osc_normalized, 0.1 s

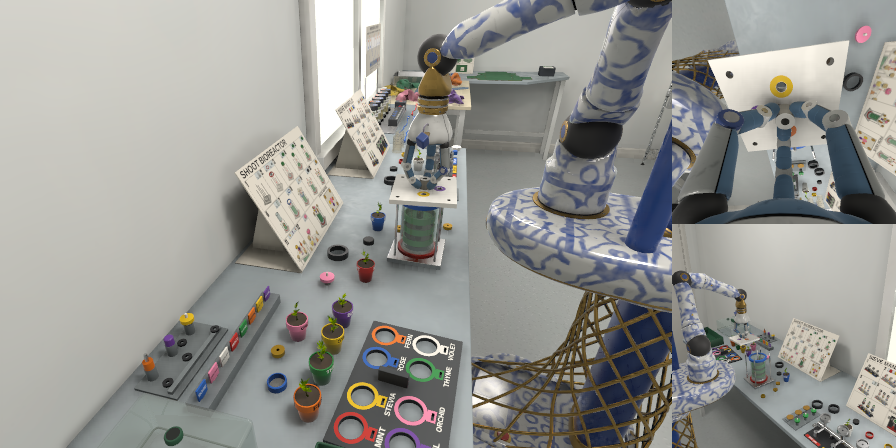R 356 200 265, 0 1 -100, 91 -41 0, 14, tips 0 -14 146, 14 8 147, -13 7 146. Base. Camera 164 996 602, 40 -78 -48, -89 -45 -2

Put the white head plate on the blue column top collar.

[0.021, -0.163, 0.003, -0.003, -0.002, -0.020, 0.75, 0.000, 0.000, 0.000, 0.000, 0.000, 0.000, 0.000, 0.000, 0.000, 0.000, 0.000, 0.000]
